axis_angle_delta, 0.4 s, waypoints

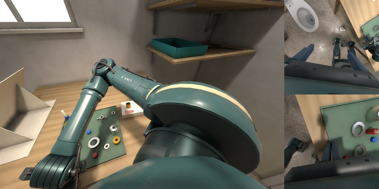R 347 -42 841, 35 -4 -94, 70 -65 28, 5. L 307 281 1163, 0 0 -100, 0 -100 0, 110. Base. Head -61 38. Camera 72 -75 1304, 39 -69 -61, -87 -49 0

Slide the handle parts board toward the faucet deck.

right position: -0.3 0.2 -0.1; rotation: 0.50 0.55 0.67 0.1; gripper: 1.9
left position: 0.0 0.0 0.0
base: 0.0 0.0 0.0
